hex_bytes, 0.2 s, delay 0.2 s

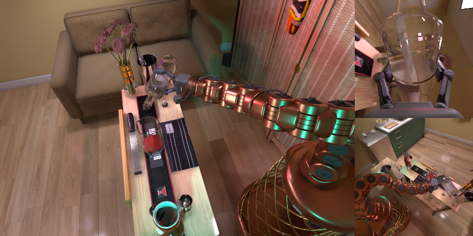R -114 609 690, -94 1 34, 3 -99 12, 74. Camera 1780, -4 78 63, 100 6 0

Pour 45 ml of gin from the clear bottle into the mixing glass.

800800800800800800553
